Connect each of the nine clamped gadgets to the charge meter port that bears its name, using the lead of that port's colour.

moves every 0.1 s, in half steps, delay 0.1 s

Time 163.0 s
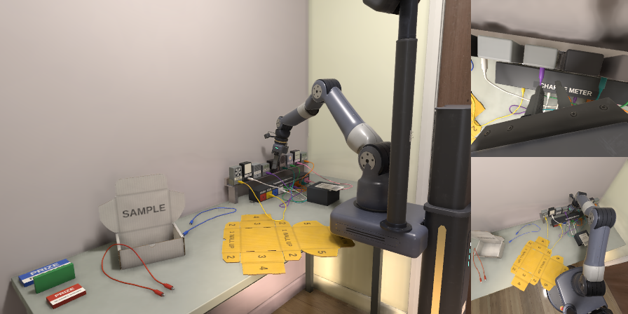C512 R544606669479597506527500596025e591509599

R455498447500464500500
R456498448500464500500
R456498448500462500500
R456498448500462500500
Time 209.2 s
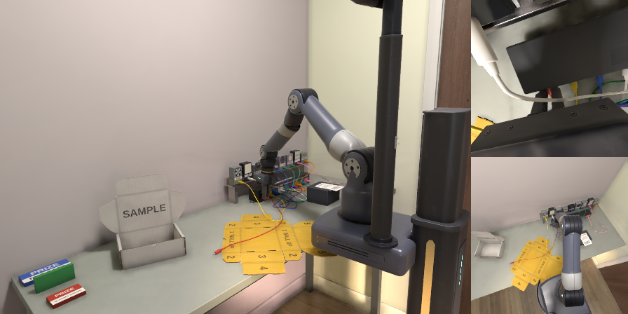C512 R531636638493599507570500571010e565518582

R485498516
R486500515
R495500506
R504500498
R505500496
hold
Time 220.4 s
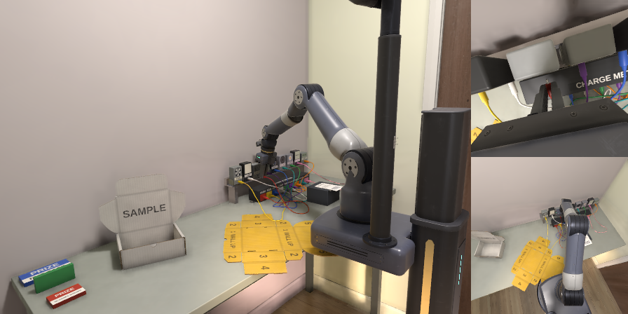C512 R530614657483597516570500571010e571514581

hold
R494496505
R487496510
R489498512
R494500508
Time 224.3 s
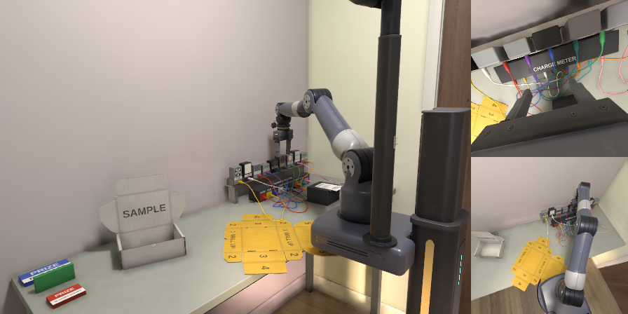C512 R560589671500600500570500571080e582520590

R512492504
hold
hold
hold
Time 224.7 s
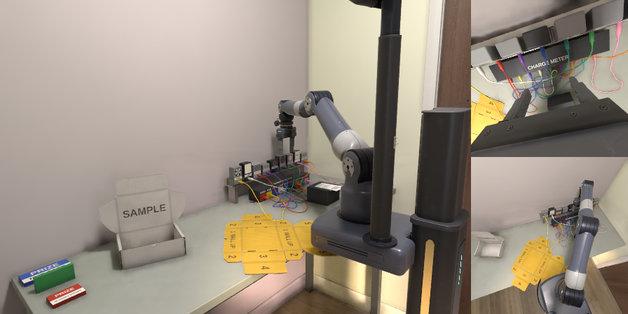C512 R562588673500600500570500571080e583521591

hold
hold
hold
hold
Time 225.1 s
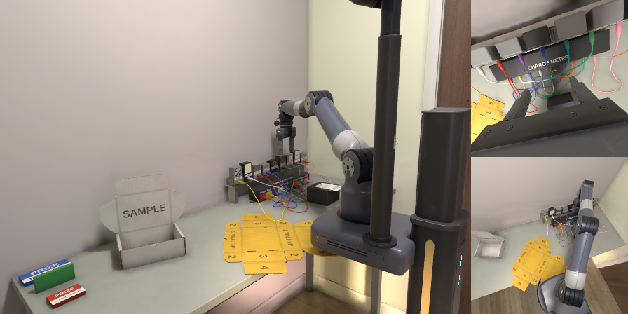C512 R562588673500600500570500571080e583521591

hold
hold
hold
hold
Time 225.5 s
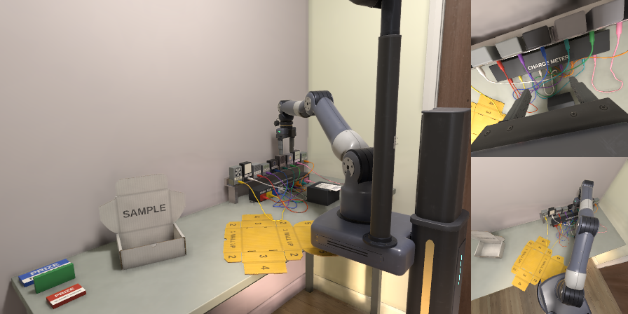C512 R562588673500600500570500571080e583521591

done
